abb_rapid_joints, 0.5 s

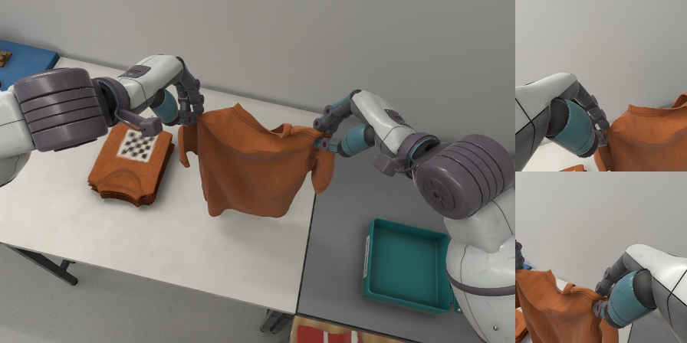R joints -9 99 82 111 103 -65 47, 660 -364 432, 19 51 -84, 98 -6 18, 0, tips 21 52 151, 31 67 154, 6 66 153. L joints 148 27 -73 105 76 -76 76, 707 -134 435, 11 -37 -92, -96 21 -20, 0, tips 22 -52 151, 30 -70 154, 6 -66 151. Torso joints 271. Base. Camera 295 -201 986, 47 -8 -88, -3 -100 7
T_ROB_R: MoveAbsJ [-8.8,99.0,82.0,111.3,102.9,-65.4,46.9], vmax, fine, tool0;
T_ROB_R: g_MoveTo 0.0;
T_ROB_R: Set_thumb [21.0,52.2,151.1];
T_ROB_R: Set_index [31.2,67.4,154.0];
T_ROB_R: Set_middle [6.4,66.5,152.8];
T_ROB_L: MoveAbsJ [148.0,27.0,-73.4,104.5,76.4,-75.7,75.8], vmax, fine, tool0;
T_ROB_L: g_MoveTo 0.0;
T_ROB_L: Set_thumb [22.1,-51.6,151.1];
T_ROB_L: Set_index [30.3,-70.1,154.3];
T_ROB_L: Set_middle [6.5,-65.8,151.4];
Set_torso [270.9];
Set_base [0.0,0.0,0.0];

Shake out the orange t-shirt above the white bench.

T_ROB_R: MoveAbsJ [-3.6,100.7,83.8,111.0,102.1,-70.3,51.5], vmax, fine, tool0;
T_ROB_R: Set_thumb [24.7,70.6,143.9];
T_ROB_R: Set_index [29.4,51.7,147.3];
T_ROB_R: Set_middle [6.6,61.4,150.4];
T_ROB_L: MoveAbsJ [149.7,28.2,-69.5,102.6,81.1,-73.9,70.5], vmax, fine, tool0;
T_ROB_L: Set_thumb [23.9,-70.4,143.1];
T_ROB_L: Set_index [29.1,-54.2,147.8];
T_ROB_L: Set_middle [5.7,-64.6,150.8];
